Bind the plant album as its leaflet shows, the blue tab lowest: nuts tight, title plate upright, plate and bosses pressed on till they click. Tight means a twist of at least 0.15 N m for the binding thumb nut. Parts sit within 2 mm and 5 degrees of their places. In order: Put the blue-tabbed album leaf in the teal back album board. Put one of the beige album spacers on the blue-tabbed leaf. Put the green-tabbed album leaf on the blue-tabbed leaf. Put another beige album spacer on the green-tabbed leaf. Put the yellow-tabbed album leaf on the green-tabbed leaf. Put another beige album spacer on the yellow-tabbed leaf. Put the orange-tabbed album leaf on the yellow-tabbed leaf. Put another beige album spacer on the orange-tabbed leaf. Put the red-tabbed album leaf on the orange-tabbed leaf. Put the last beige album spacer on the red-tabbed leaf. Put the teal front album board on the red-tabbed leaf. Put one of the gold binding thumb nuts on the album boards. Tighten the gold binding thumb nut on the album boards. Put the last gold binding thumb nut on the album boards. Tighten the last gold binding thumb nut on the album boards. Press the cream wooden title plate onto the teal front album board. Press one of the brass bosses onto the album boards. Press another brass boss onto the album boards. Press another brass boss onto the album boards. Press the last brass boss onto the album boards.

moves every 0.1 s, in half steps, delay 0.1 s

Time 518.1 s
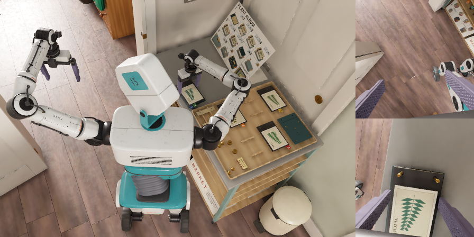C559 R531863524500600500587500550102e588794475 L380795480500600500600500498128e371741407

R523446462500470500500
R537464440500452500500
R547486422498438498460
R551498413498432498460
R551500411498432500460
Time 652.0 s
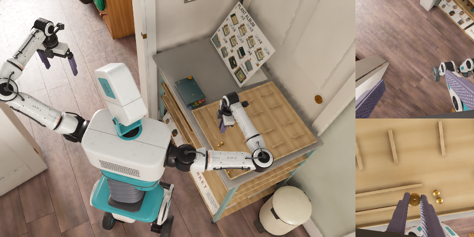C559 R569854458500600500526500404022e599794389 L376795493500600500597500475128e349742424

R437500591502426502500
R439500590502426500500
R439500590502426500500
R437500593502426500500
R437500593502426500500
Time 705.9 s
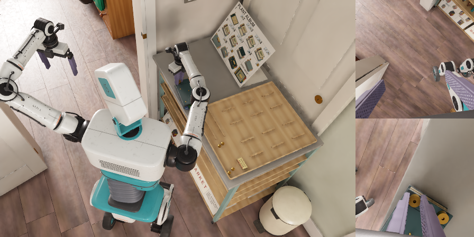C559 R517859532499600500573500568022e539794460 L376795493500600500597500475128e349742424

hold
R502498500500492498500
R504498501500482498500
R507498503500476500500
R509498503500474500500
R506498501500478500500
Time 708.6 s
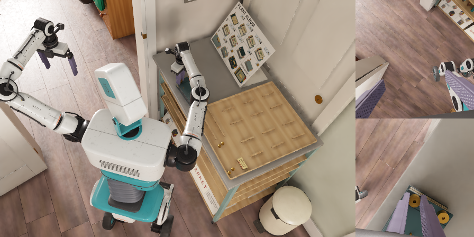C559 R519859533500600500560500580032e538793460 L376795493500600500597500475128e349742424

hold
R500502498
R500498500
R500496500
R500496500
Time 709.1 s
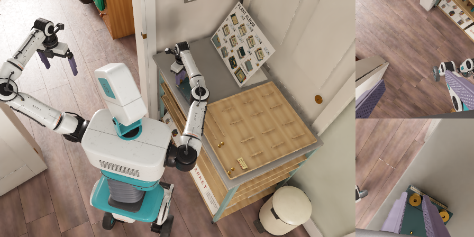C559 R519859533500600500561500580032e538793460 L376795493500600500597500475128e349742424

hold
R500500500500500500481
hold
hold
hold
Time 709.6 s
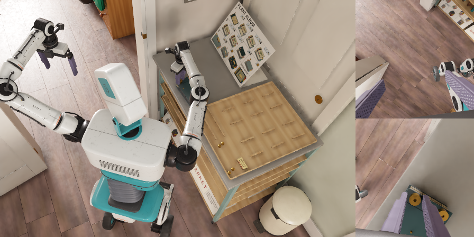C559 R519858533500600500561499580022e538793460 L376795493500600500597500475128e349742424

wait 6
R500502500
hold
hold
R500508500
R500514500500502502500
R500514500500508502500
R500514500500514500500
R500514500498518500500
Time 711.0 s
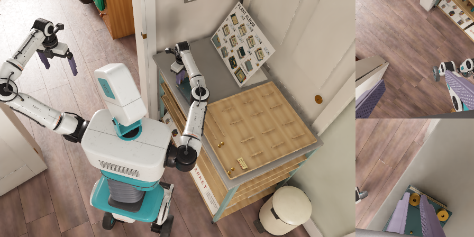C559 R519858533500600501563499578022e538793460 L376795493500600500597500475128e349742424

R502514498498518500500
R500514498500512500500
hold
R500514498498504500500
hold
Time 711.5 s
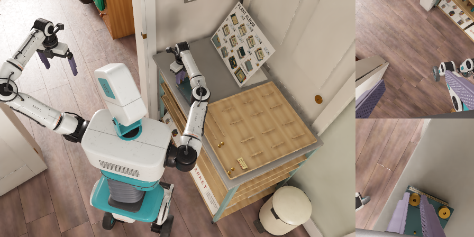C559 R519858533500600501569499572022e539793460 L376795493500600500597500475128e349742424

hold
R500506498
R500500498498500500512
hold
hold
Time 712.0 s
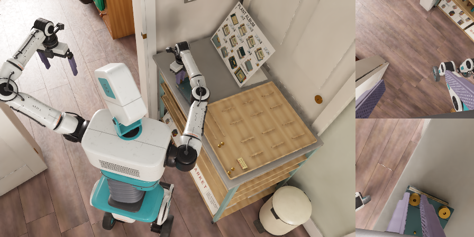C559 R519858533500600501569499572034e538793460 L376795493500600500597500475128e349742424

hold
hold
hold
R502478500
R505458495
R518464473500504500500
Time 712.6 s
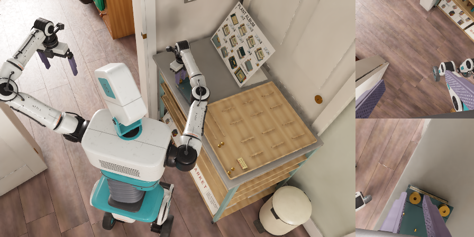C559 R519854532500600500569500572034e539791460 L376795493500600500597500475128e349742424

R535482448500506500500
R548492430500506502500
R554496417498506502500e609506445
R557498408498508500506e602514438
R559500408498508500500e594508429
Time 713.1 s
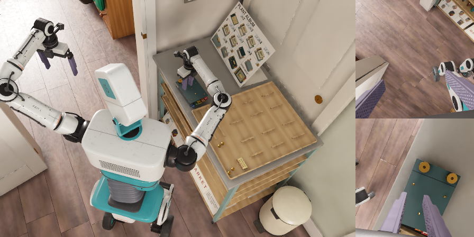C559 R532851513500600501574499568034e567791446 L376795493500600500597500474128e349742424

R560502406498508500500e584506426
R560502406498508500500e575504422
R560502406498508500500
R560502406496508501500
R558502406496508501500
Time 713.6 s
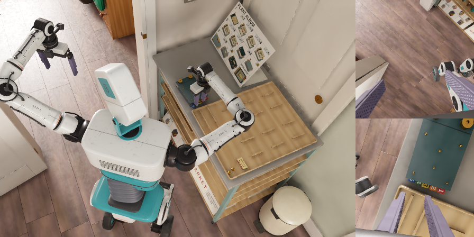C559 R548851488500600501578499562040e588792424 L376795493500600500597500474128e349742424

R558500406498510500500
R560500406498508500500
R560502406498508500500
R561502408498508500500
R559500408498508500500
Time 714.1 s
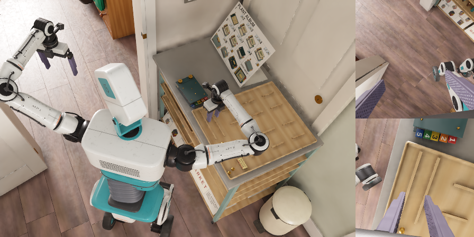C559 R564851462500600502583499556040e598794395 L376795493500600500597500475128e349742424

R558500406496508501500
R558502406496508501500
R559502408498508500500
R559500408500508500500
R559502408498508500500
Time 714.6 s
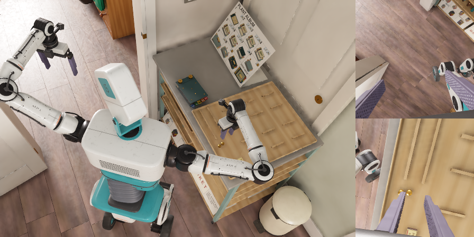C559 R581851437500600501587499549040e596795363 L376795493500600500597500475128e349742424

R559506410498508500500e465506402
R559510412498508500500e460508409
R556516415498508500500e455508420 Le500500500
R545524426498506498500e457506434
R531530453500504498500
